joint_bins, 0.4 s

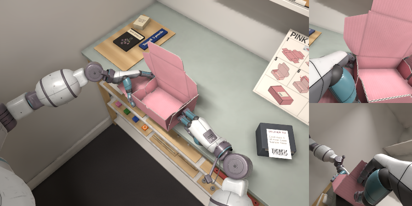R joints 63 26 -26 100 108 -55 -63, 722 32 913, 18 77 -61, 2 62 79, 25, tips 21 35 153, 30 81 154, 7 79 154. L joints 51 56 -20 99 95 -43 25, 752 300 822, 2 -81 -59, -100 -2 0, 119, tips 20 19 147, 30 -148 141, 7 -143 146. Torso joints 354. Base. Camera 339 -283 1780, 35 45 -82, 72 -69 -7

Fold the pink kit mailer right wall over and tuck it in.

144 121 112 121 110 129 142 75 128 126 128 128 130 128 127 132 128 128 128 128 128 128 128 128 255 129 127 128 128 128 128 128 128 128 128 128 128 128
